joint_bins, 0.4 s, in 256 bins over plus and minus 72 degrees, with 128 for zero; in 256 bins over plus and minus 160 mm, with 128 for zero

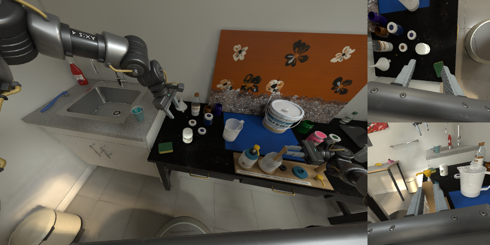R joints 27 63 -61 40 36 104 -95, 432 -543 205, 24 97 -8, 97 -24 4, 21. L joints 122 10 -125 96 -36 20 -116, 574 17 370, 15 -34 -93, -85 43 -29, 55. Torso joints 811. Base. Head -3 46. Camera 130 -5 748, 69 -4 -72, -5 -100 0

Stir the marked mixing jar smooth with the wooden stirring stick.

121 124 141 130 118 131 128 33 128 128 128 128 128 128 128 128 128 128 128 128 128 128
